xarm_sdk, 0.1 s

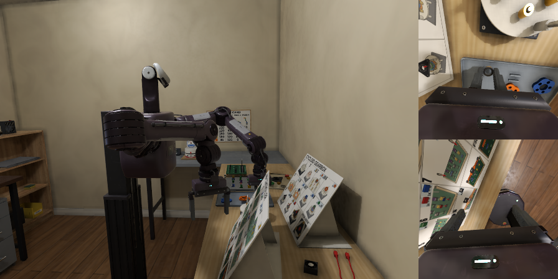R 335 -280 164, 0 0 -100, -92 -40 0, 110. L 543 159 44, 0 0 -100, -100 -3 0, 23. Base. Camera 430 -1085 545, -11 98 -15, 99 11 -3
right.set_servo_cartesian([334.7, -280.5, 164.2, 180.0, 0.1, -66.2])
right.set_gripper_position(850)
left.set_servo_cartesian([543.0, 158.7, 44.0, -179.9, -0.1, -88.5])
left.set_gripper_position(177)
base.move(0.0, 0.0, 0.0)

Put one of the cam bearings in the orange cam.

right.set_servo_cartesian([334.5, -280.3, 164.3, 180.0, 0.1, -66.2])
left.set_servo_cartesian([538.9, 142.3, 87.4, -179.9, -0.2, -92.3])
left.set_gripper_position(3)
